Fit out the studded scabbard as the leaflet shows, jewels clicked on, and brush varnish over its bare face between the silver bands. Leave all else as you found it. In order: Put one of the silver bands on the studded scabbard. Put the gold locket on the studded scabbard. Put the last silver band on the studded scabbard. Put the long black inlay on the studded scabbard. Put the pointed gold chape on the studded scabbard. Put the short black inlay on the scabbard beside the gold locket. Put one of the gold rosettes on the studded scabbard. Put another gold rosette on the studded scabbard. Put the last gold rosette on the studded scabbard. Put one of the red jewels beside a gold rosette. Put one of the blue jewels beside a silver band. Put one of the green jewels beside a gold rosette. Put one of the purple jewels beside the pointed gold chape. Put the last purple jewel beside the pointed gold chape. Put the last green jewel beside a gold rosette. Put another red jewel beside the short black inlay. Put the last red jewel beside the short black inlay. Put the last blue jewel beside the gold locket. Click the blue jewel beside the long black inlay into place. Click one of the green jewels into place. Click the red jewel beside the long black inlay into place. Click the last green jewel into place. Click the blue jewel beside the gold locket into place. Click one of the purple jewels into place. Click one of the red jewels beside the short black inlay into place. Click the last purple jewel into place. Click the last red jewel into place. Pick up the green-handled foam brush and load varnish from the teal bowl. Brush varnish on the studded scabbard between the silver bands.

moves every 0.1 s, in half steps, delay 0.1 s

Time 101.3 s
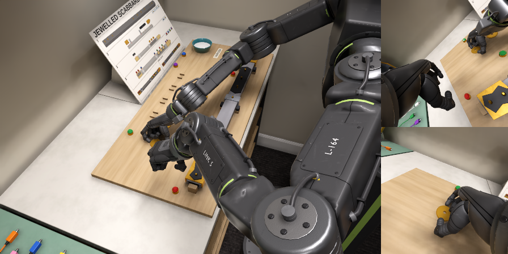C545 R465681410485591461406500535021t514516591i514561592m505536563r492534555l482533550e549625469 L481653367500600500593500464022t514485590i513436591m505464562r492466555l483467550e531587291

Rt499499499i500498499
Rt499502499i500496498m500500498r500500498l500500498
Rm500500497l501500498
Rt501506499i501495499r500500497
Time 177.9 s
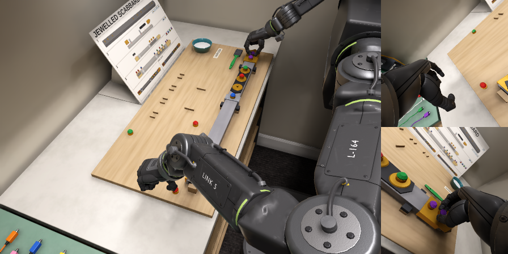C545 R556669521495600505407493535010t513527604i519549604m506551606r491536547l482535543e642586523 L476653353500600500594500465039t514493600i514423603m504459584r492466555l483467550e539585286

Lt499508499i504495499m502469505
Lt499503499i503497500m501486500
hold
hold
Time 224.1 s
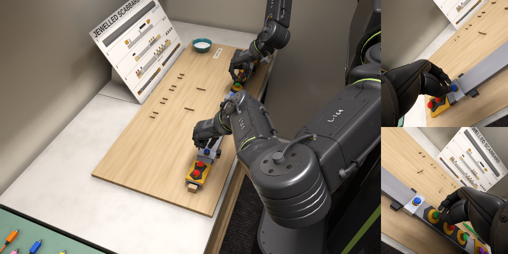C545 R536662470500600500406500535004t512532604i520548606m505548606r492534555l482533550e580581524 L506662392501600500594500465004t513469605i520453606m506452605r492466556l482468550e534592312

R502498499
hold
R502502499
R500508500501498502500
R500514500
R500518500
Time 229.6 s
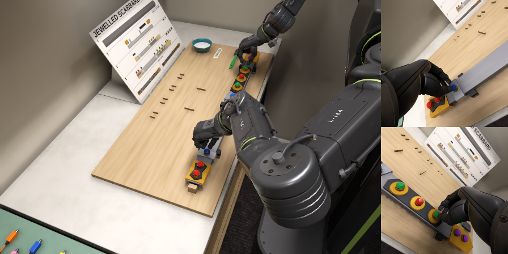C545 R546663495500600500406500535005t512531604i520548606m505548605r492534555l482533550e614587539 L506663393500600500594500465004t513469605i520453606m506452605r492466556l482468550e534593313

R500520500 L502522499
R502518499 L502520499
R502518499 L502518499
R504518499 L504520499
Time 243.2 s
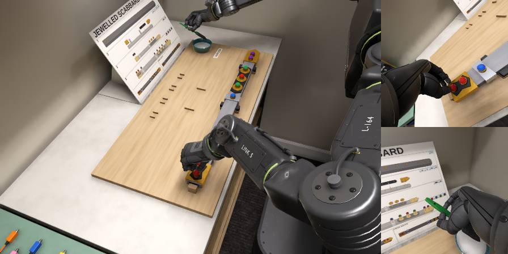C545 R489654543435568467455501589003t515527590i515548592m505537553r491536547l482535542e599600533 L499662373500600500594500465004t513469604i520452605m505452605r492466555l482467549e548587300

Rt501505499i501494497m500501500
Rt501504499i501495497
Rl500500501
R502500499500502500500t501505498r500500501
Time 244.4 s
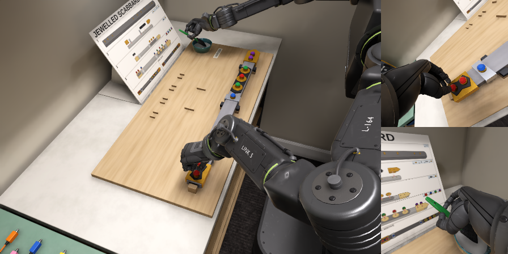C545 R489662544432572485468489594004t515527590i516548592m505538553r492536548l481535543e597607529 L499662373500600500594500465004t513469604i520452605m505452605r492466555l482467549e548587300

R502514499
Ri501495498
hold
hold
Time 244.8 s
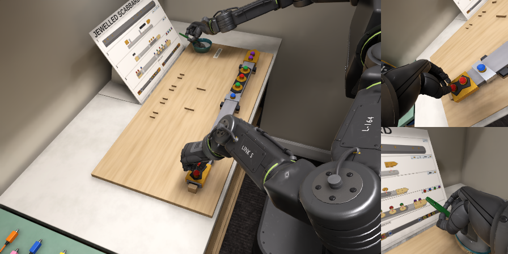C545 R489665544432572486468489594004t515527590i515548592m505538553r492536547l481535543e597610528 L499662373500600500594500465004t513469604i520452605m505452605r492466555l482467549e548587300

hold
hold
R502484499e495488504 L496496491
R502464499e502476510 L491490476
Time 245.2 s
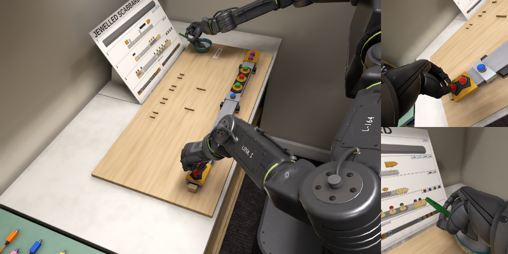C545 R489665544432572486468489594004t515527590i516548592m505538553r492536547l481535543e597610528 L499662373500600500594500465004t513469604i520452605m505452605r492466555l482467549e548587300

R503432497e507460519 L478482453
R506408487 L467476431
R512414453496494506500 L457472411
R519434416494490511500t501506498i501494497 L453470400
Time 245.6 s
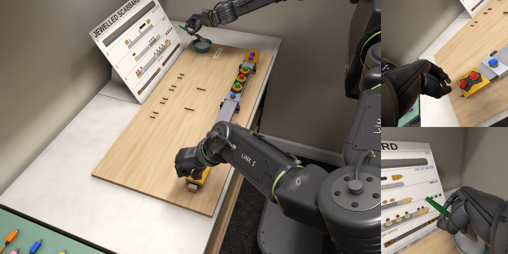C545 R489652542432571485468489594004t515527590i516548592m505538553r492536547l481535543e599603532 L494658363501600500594499465004t513469604i520452605m505452605r492466555l482467549e555585296

R523460386491486514500t501507497i501493496 L453468407501502502500
R525476370489484517500t501508496i501492495e523512504 L460472419
R525484364488484518500t502509496i502491495e517518500 L471478441
R527488363486482518500t502510496i502490495e511522496 L480486459
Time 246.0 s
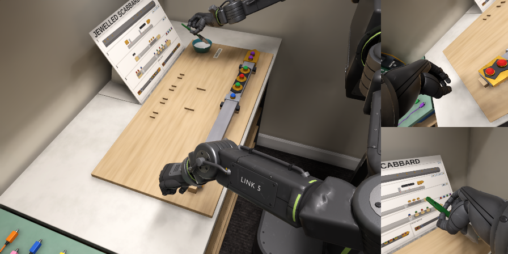C545 R492647525428566478463490592004t515527590i515548592m505538553r492536547l481535543e603604533 L487654350500600501593500464004t513469604i520452605m505452605r492466555l482467550e560584294

R527488363486482518500i502490494e505528492 L489492478498500501500
R528490363486482518500e500532489
R528490363486484518500l500500499e494538483
R527490363486484518500e488538481
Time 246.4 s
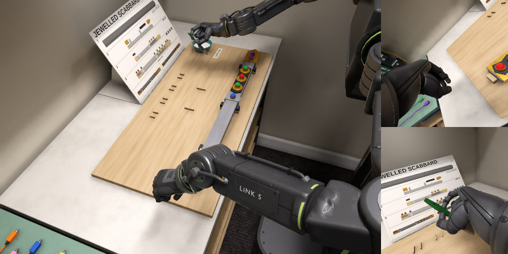C545 R496645502424556466455493589003t515527590i519547592m505538553r492536547l481535543e604607532 L485653346500600500593500464004t513469604i520452605m505452605r492466555l482467549e562584293

R527488363486484518500e487550473
R527488363485482517500e486560465
R527488363485482517500e492574456
R525488366485484517500e489576449
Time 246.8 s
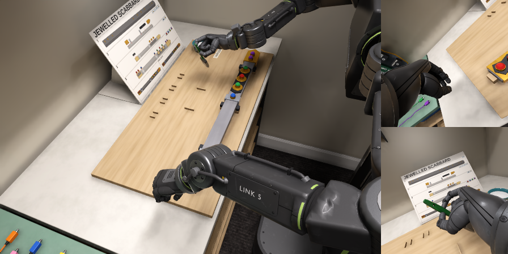C545 R500643478423545455448495585003t515527590i519547592m505538553r492536547l481535542e603615528 L485653346500600500593500464004t513469604i520452605m505452605r492466555l482467550e562584293

R525488366485484517500e491582439
R528488367485484517500t503511495i498490494e493582432
R543490372486486514500e498574434
R558494383489490511500e504560443
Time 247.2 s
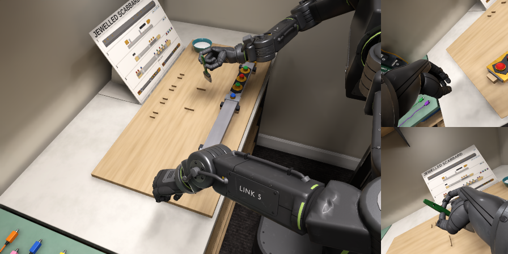C545 R505640456424535445440497580003t515527590i519547592m505538553r492536547l481535542e601628519 L485653346500600500593500464004t513469604i520452605m505452605r492466555l482467550e562584293

R571504406494494507500t503509496i499491495e517554450
R570516430t503510496i499490494e536556454
R553528458e540546465
R533530479t502511495i498489493 L503496501
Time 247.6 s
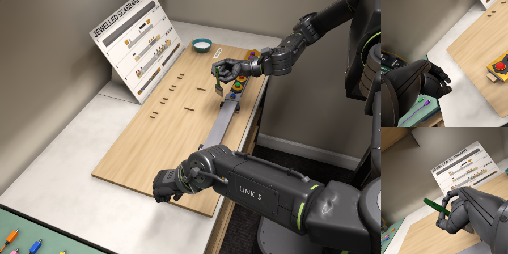C545 R515641440425530441438498578003t516527590i520547592m505538553r492536547l481535542e603638510 L485653346500600500593500464004t513469604i520452605m505452605r492466555l482467549e562584293

R514524492t502508497i497492496
Rt501505498i498495497
Rt500505498i501496498l501500501
Ri501496498
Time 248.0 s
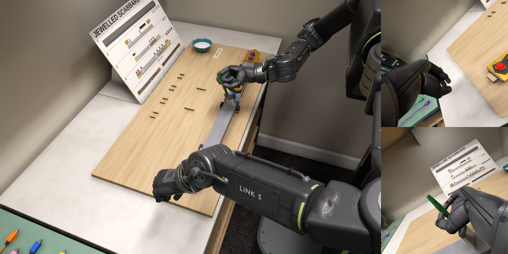C545 R518645438425530441438498578004t517527591i515548592m505538553r492536547l481535543e607642506 L485653346500600500593500464004t513469604i520452605m505452605r492466555l482467549e562584293

Rr500500501
hold
hold
hold
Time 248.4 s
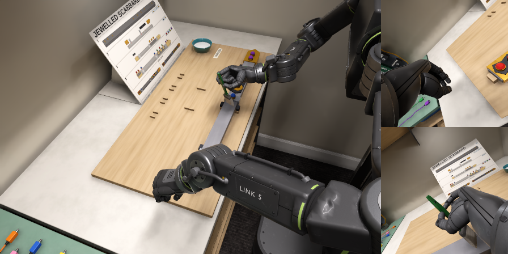C545 R518645438425530441438498578004t517527590i516548592m505538553r492536548l482535543e607642506 L485653346500600500593500464004t513469604i520452605m505452605r492466555l482467549e562584293

R503498503 L503498503
hold
hold
hold
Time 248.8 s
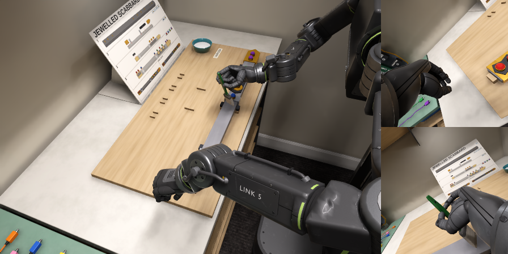C545 R518645438425530441438498578004t517527590i516548592m505538553r492536548l482535543e607642507 L485653346500600500593500464004t513469604i520452605m505452605r492466555l482467549e562584293

R504502505
R506508510
R509518518498498501500
R507528519499498503500
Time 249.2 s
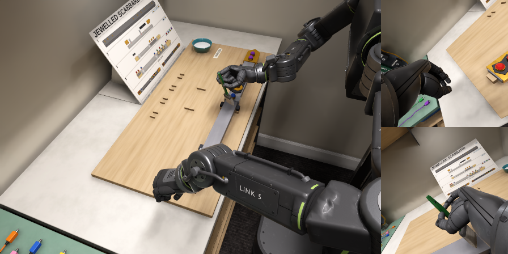C545 R518646439425530441438498578004t517527590i516548592m505538553r492536548l482535543e608642507 L485653346500600500593500464004t513469604i520452605m505452605r492466555l482467549e562584293

R493532505
R478532487501498504500t499505498i501495497m500499501
R469528475503498503500
R472528477i501494497e490524463
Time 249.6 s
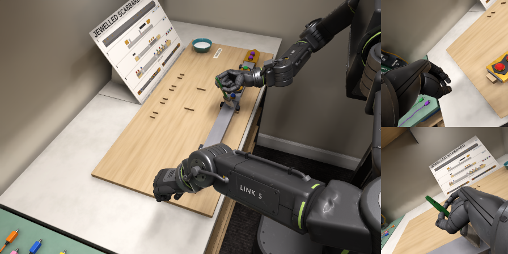C545 R515652439425529440437496577004t516527590i516548592m505537553r492536548l482535543e609643505 L485653346500600500593500464004t513469604i520452605m505452605r492466555l482467549e562584293

R481522484t499507497i501493496e497520469
R488516492t500508497i501492496m500501499r500500499e500514478
R496508495t500505498i500495497
hold
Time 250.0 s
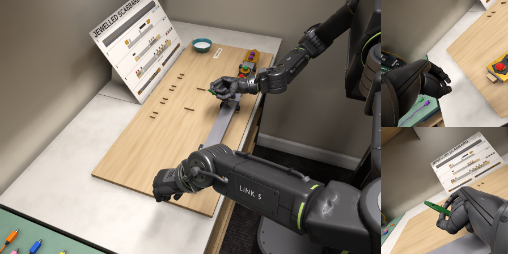C545 R512655436425529440436496577004t515527590i515548592m505538553r492536547l482535543e608646502 L485653346500600500593500464004t513469604i520452605m505452605r492466555l482467549e562584293

Ri501494497
Rt500507497
R503500501501498502500t501508497i502492496
hold
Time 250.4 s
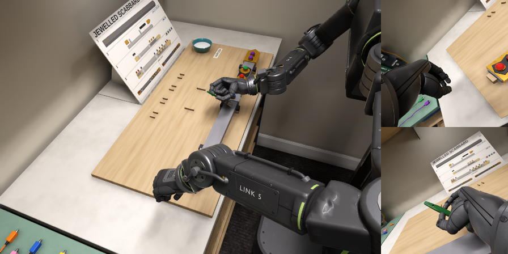C545 R512655436425529440436496577004t515527590i515548592m505538553r492536547l482535543e608646501 L485653346500600500593500464004t513469604i520452605m505452605r492466555l482467549e562584293

hold
hold
hold
R500500500498502501500i500492495
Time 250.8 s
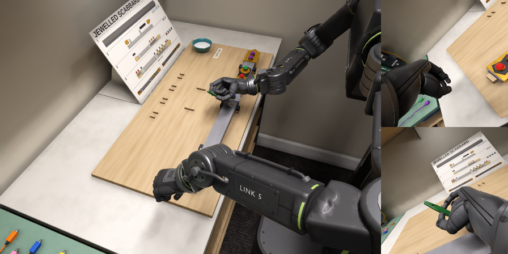C545 R512655436426529440436495576004t516527591i517548592m505538553r492536547l482535543e608646501 L485653346500600500593500464004t513469604i520452605m505452605r492466555l482467549e562584293

R499500496
R498500488
R493500475t500509496
R487500462t500510496i502491495
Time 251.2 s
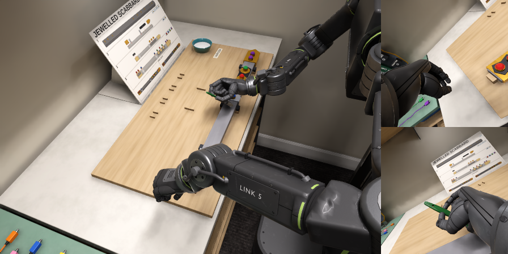C545 R512655435425529440436495577004t516527591i515548592m505538553r492536547l482535543e608646500 L485653346500600500593500464004t513469604i520452605m505452605r492466555l482467549e562584293

R483500451t500511495i502490494
R480500443e467512453
R479500440
R478498438
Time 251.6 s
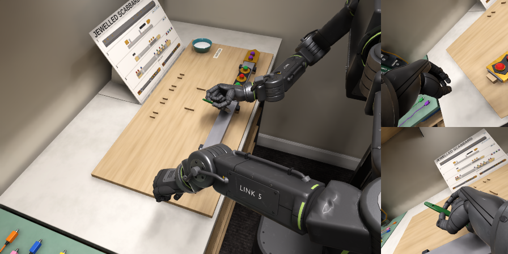C545 R508655426425529440436495577004t515527591i515548592m505538553r492536547l482535543e602649492 L485653346500600500593500464004t513469604i520452605m505452605r492466555l482467550e562584293

R478498438
R478498438
R478500438e466502445
R478500438
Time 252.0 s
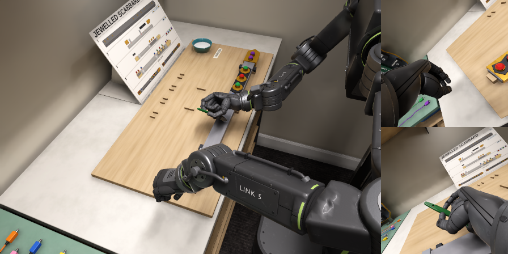C545 R505655417425529440436495577004t515527591i515548592m505538553r492536547l482535543e599650484 L485653346500600500593500464004t513469604i520452605m505452605r492466555l482467549e562584293

R478500438
R478498438
R478498438
R478498438e469490441
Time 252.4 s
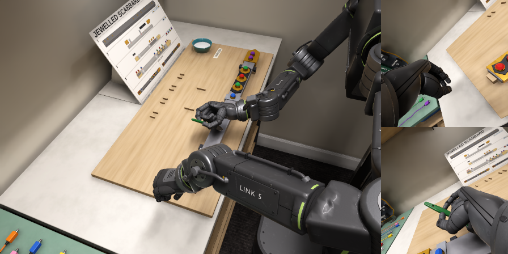C545 R501655406425529440436495577004t515527591i515548592m505538553r492536547l482535543e593650475 L485653346500600500593500464004t513469604i520452605m505452605r492466555l482467549e562584293

R478498438e461482449
R479498440e452474454
R480500443e451470461
R483500451e453470467
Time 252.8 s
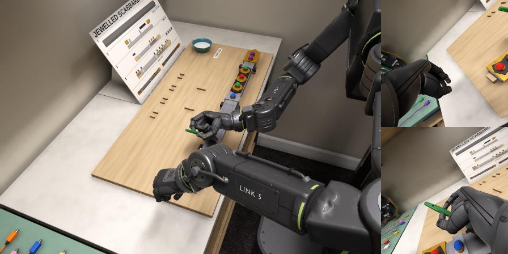C545 R496655394425529440436495577004t515527591i515548592m505538553r492536547l482535543e585647464 L485653346500600500593500464004t513469604i520452605m505452605r492466555l482467550e562584293

R486498463e466476472
R490498474
hold
hold
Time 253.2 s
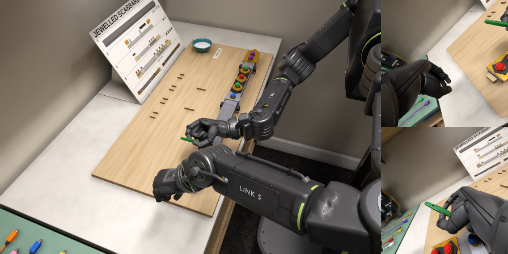C545 R494655389425529440437495577004t515527591i515548592m505538553r492536547l482535543e581644461 L485653346500600500593500464004t513469604i520452605m505452605r492466555l482467550e562584293

hold
hold
R510490509
R521480520497500499500
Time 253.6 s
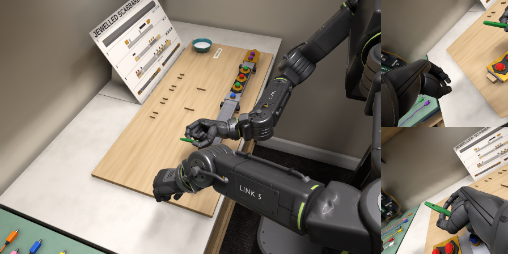C545 R494655389425529440436495577004t515527591i515548592m505538553r492536547l482535543e581643460 L485653346500600500593500464004t513469604i520452605m505452605r492466555l482467550e562584293

R539464539
R552450557497502497500t501509496i502491495l500500499
R559434574t501510495i502490494e540522566
R555426586499500496500e552524563
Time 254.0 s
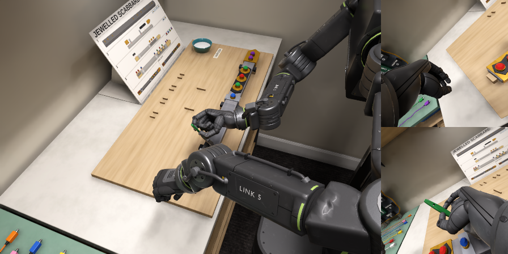C545 R500650395426530440437497577003t515527590i516548592m505538553r492536547l482535543e584645466 L485653346500600500593500464004t513469604i520452605m505452605r492466555l482467549e562584293

R546440602503496492500e555520575
R538464616512490487500e548504597
R534490626519486482500e538484620
R531504632522484479500e532464633
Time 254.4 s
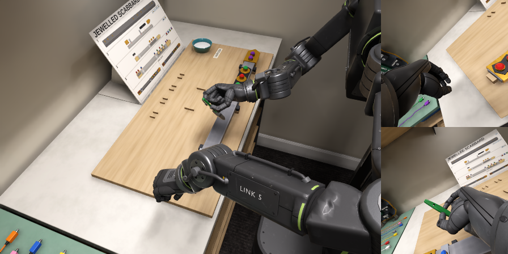C545 R508641415431538439433498575003t514527590i516548592m505538553r492536547l482535542e593648484 L485653346500600500593500464004t513469604i520452605m505452605r492466555l482467549e562584293

R530512634523482476500e532450638
R530514632523482476500e535438635
R530514632525480475500e540428630
R530514632526480477500e543418623
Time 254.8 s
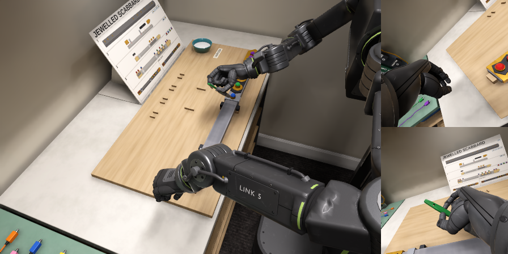C545 R512644434441552438427498568003t514527590i516548592m505538553r492536547l482535542e598642501 L485653346500600500593500464004t513469604i520452605m505452605r492466555l482467549e562584293

R530516632527482477500e548412614
R530516632528482478500e552408602
R530516632528482478500e556406590
R530516632528482478500e555406577
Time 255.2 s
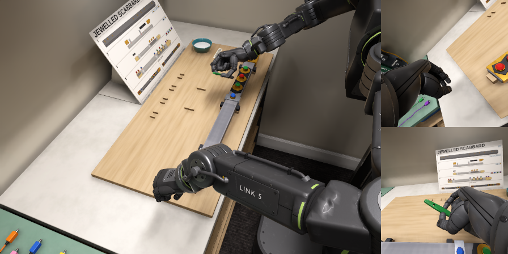C545 R517647455455568442420498560003t514527590i516548592m505538553r492536547l482535542e605628521 L485653346500600500593500464004t513469604i520452605m505452605r492466555l482467549e562584293

R530516632529482480500e557408566
R531516630529482480500
R531516630530480482500t502508497i502491495
R530516628530480482500i501492496
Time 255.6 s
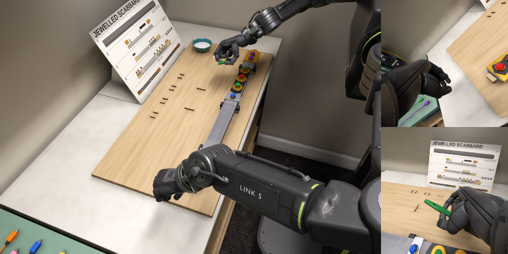C545 R522651477470581450414499550003t514527590i516548592m505538553r492536547l482535542e615613532 L485653346500600500593500464004t513469604i520452605m505452605r492466555l482467550e562584293

R530516628530482484500i501491495
R530516628530482484500t502510496i501490494
R530518628533482485500
R529520626533482485500
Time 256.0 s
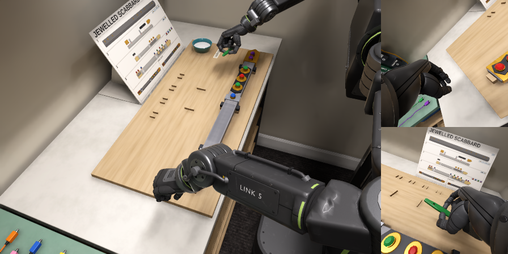C545 R527654499483591463409499541003t515527590i517548592m505538553r492536547l482535542e623602537 L485653346500600500593500464004t513469604i520452605m505452605r492466555l482467549e562584293

R528528622532482488500
R528540611528484489500
R520558580521488492500
R513570544513494495500
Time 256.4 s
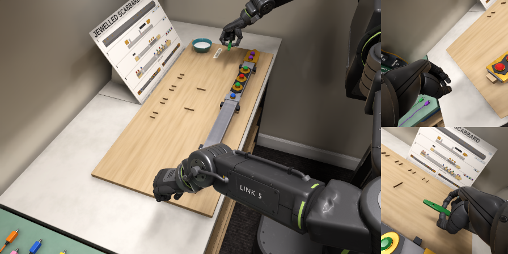C545 R532660519492597478405499531003t515527590i518548592m505538553r492536547l482535542e628597538 L485653346500600500593500464004t513469604i520452605m505452605r492466555l482467549e562584293

R506566517
R504552505
R503530501t502509496i499491494
Rt502505498i499494496
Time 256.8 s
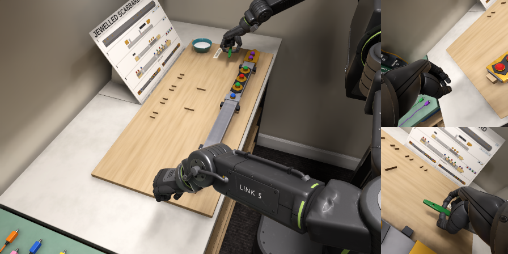C545 R533670523494598481404500529003t515527590i518548592m505538553r492536547l482535542e627600538 L485653346500600500593500464004t513469604i520452605m505452605r492466555l482467549e562584293

Rt501504498i499495497
Ri501495498l500500501
hold
Rm500499501r500500501
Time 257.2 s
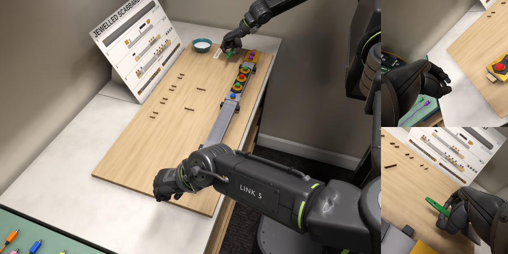C545 R533671523494598481404500529004t516526590i515548592m505538553r492536547l482535543e627601538 L485653346500600500593500464004t513469604i520452605m505452605r492466555l482467549e562584293

hold
hold
hold
R501498497
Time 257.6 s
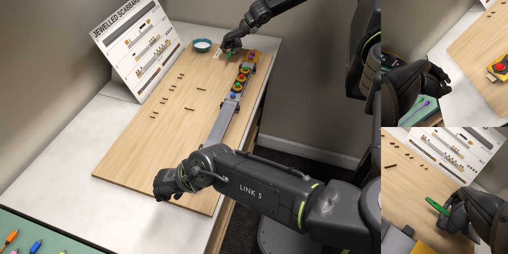C545 R533671523494598482404500529004t516526590i515548592m505537554r492536548l481535543e627601538 L485653346500600500593500464004t513469604i520452605m505452605r492466555l482467549e562584293

hold
hold
hold
R502486499e499490503
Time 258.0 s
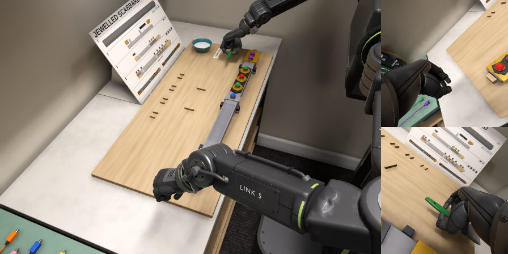C545 R533671523494598482404500530004t516526590i515548592m505537554r492536548l481535543e627601537 L485653346500600500593500464004t513469604i520452605m505452605r492466555l482467549e562584293

R501470497498500501500e500482504
R496446484493504503500
R491432465485508506500
R481438441478514509500
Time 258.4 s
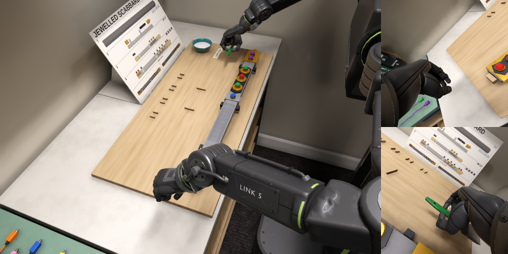C545 R532664520492597478405500531004t516526590i515548592m505537554r492536548l481535543e628598538 L485653346500600500593500464004t513469604i520452605m505452605r492466555l482467549e562584293

R476452421470516512500
R471464408465520516500t500506498i501494497
R470470405462520517500t500507498i501493496m500501499r500500499
R469472403462522519500t500508497i501492495
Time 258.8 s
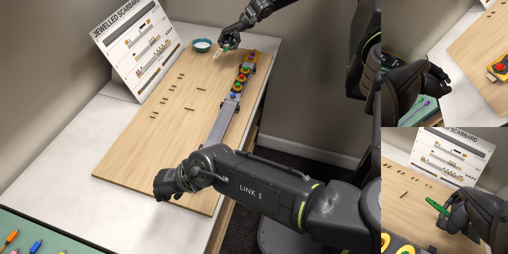C545 R528657508484592465408499540004t515527590i515548592m505537554r492536548l481535543e627599538 L485653346500600500593500464004t513469604i520452605m505452605r492466555l482467550e562584293

R471472402463522521500t501509496i502491495
R471472402464522523500t501510495i502490494
R471472402464522523500t501511495l500500499
R471474402464522524500e472564472
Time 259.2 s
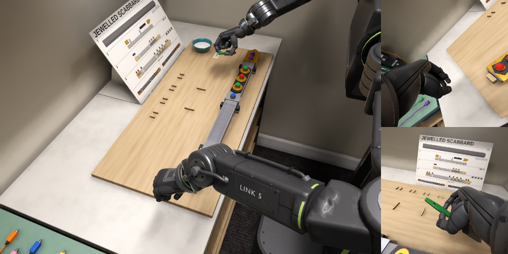C545 R521652489467579448415499553003t515527590i515548591m505538553r492536547l481535543e622608535 L485653346500600500593500464004t513469604i520452605m505452605r492466555l482467550e562584293

R471474402467522526500
R470474400467522526500
R472474399468522527500
R472474399468522529500
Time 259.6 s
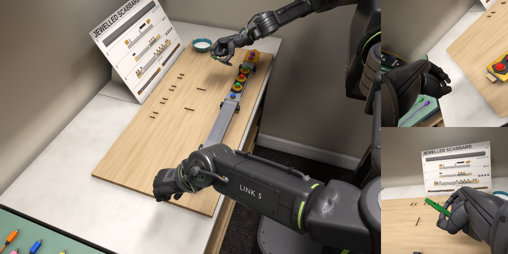C545 R515647473450562440422498563003t515527590i515548591m505538553r492536547l481535542e617621528 L485653346500600500593500464004t513469604i520452605m505452605r492466555l482467549e562584293

R473474401468522529500e468600418
R470474400471522530500e468600405
R474474401471522530500e472596393
R497478398476520526500e487590389
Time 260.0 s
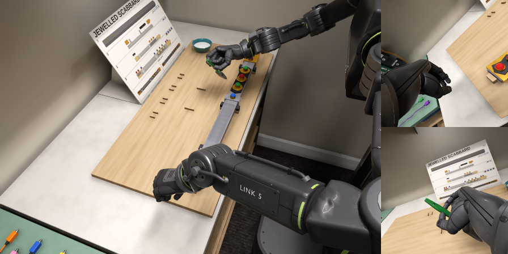C545 R510643458435545438430498571003t515527590i515548591m505538553r492536547l481535542e613634518 L485653346500600500593500464004t513469604i520452605m505452605r492466555l482467549e562584293

R526484400481516522500e507578396
R550498414489510515500e527558419
R558514435493506509500t501509496i502491495e539540444
R547526460t501510496i502490495e536524467
